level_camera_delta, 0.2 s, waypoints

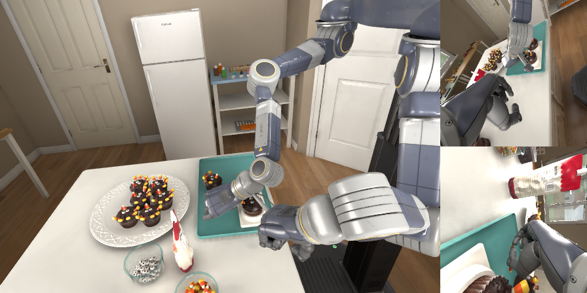R -68 560 530, -27 82 51, -88 0 -47, 1, tips 17 34 106, 18 57 108, 6 43 69, -10 41 61, -22 40 55. L 90 428 302, -1 100 0, 62 0 -78, 9, tips 18 -30 106, 18 -65 108, 7 -43 74, -10 -40 66, -22 -39 59. Base. Camera 575, -5 52 86, 100 10 0

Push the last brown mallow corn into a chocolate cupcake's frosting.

R500496500499501500499t500502499i500497499m500500500r500500500l500500500 L500500500500500500501t500500500i500500500m500500500r500500500l501500500 B500500500
